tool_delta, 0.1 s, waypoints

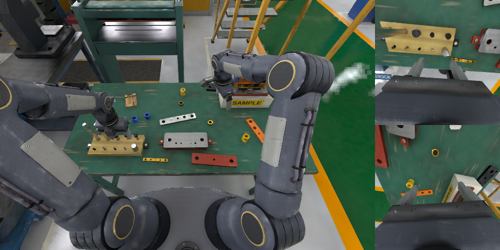R 175 574 537, 19 98 5, -30 1 95, 104. L -296 612 348, 0 100 0, 100 0 0, 67. Base. Head 0 56. Camera 764, 0 83 56, 100 0 0

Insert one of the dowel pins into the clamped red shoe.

R506551566509493539472 L497479544501500500455 B500500500 E498499
